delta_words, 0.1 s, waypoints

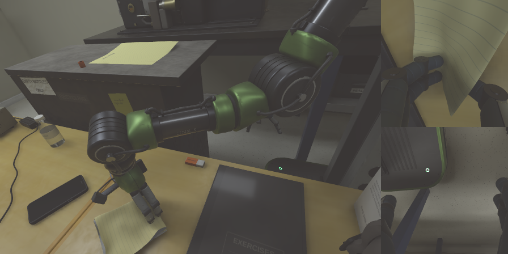R 287 631 745, 13 99 3, -90 10 43, 126, tips 0 -75 146, 12 74 147, -12 74 147. L -155 437 242, 28 91 -30, -61 41 68, 3, tips 0 10 144, 12 -10 146, -12 -9 146. Camera 1219, -8 60 79, 99 13 0

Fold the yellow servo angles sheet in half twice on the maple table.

R left 1 tipaway 0 L left 4 down 3 away 3 tipaway 14 tipleft 13 open 16t500509501i500492501m500492501
